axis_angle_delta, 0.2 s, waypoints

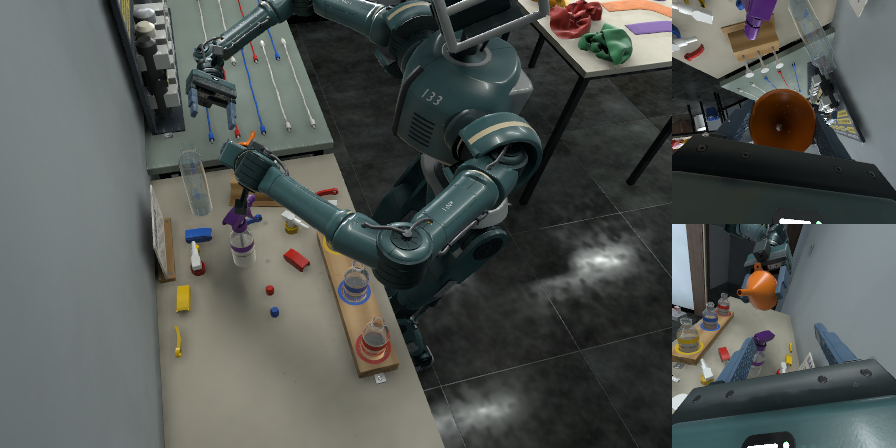R 545 -161 317, 9 99 -9, 84 -3 54, 82. L 498 -11 319, 2 -81 -58, 80 -34 50, 79. Base. Camera 564 803 1087, -21 -60 -78, -96 28 4

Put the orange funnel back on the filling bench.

right position: -2.6 1.8 0.0; rotation: 0.17 -0.87 0.45 23.1
left position: -0.1 0.1 0.0; rotation: 0.49 -0.82 -0.30 0.2; gripper: 7.4
base: 0.0 0.0 0.0
